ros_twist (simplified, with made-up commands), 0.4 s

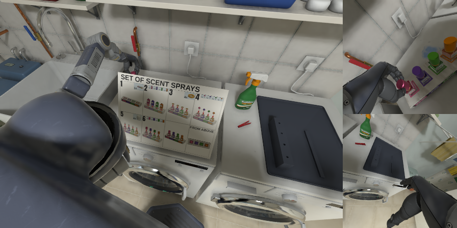R 344 -341 204, 0 0 -100, 100 0 0, 96, tips 15 -12 123, 21 106 124, 4 106 125, -13 107 122, -28 104 102. L 482 632 119, 0 0 -100, -100 -3 0, 20, tips 14 -30 124, 23 -64 125, 5 -65 125, -10 -43 56, -22 -42 51. Base. Head 39 52. Camera 91 48 621, 48 39 -79, 63 -78 0

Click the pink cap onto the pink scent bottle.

right_twist: {linear: {x: -0.001, y: -0.002, z: 0.000}, angular: {x: 0.00, y: 0.00, z: 0.00}}
right_gripper: {position: 0.096}
right_thumb: {thumb_x: 0.000, thumb_y: 0.000, thumb_z: 0.000}
right_index: {index_x: 0.000, index_y: 0.000, index_z: 0.000}
right_middle: {middle_x: 0.000, middle_y: 0.000, middle_z: 0.000}
right_ring: {ring_x: 0.000, ring_y: 0.000, ring_z: 0.000}
right_little: {little_x: 0.000, little_y: 0.000, little_z: 0.000}
left_twist: {linear: {x: -0.002, y: -0.002, z: -0.025}, angular: {x: 0.00, y: 0.00, z: 0.00}}
left_gripper: {position: 0.005}
left_thumb: {thumb_x: 0.000, thumb_y: 0.000, thumb_z: 0.000}
left_index: {index_x: 0.000, index_y: 0.000, index_z: 0.000}
left_middle: {middle_x: 0.000, middle_y: 0.000, middle_z: 0.000}
left_ring: {ring_x: 0.000, ring_y: 0.000, ring_z: 0.000}
left_little: {little_x: 0.000, little_y: 0.000, little_z: 0.000}
cmd_vel: {linear: {x: 0.000, y: 0.000}, angular: {z: 0.000}}
head: {pan: 0.00, tilt: 0.00}
